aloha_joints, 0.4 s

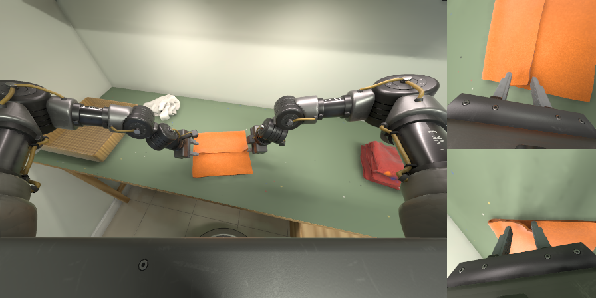R joints 88 27 -110 109 -53 -29 70, 546 -123 820, 39 21 -90, -91 -5 -41, 40. L joints 88 36 -115 115 -35 -26 -116, 525 129 821, 37 -39 -84, -92 -4 -38, 40. Torso joints 697. Base. Head 0 54. Camera 123 0 1383, 58 0 -81, 0 -100 0
[1.540, 0.621, -2.013, 2.001, -0.612, -0.452, -2.023, 0.36, 1.535, 0.474, -1.913, 1.910, -0.927, -0.498, 1.218, 0.36, 0.697, 0.000, 0.000, 0.000, 0.001, 0.951]

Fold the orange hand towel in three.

[1.663, 0.474, -2.015, 2.081, -0.921, -0.324, -1.609, 0.42, 1.603, 0.405, -1.885, 1.981, -1.123, -0.306, 1.451, 0.42, 0.697, 0.000, 0.000, 0.000, 0.003, 0.950]
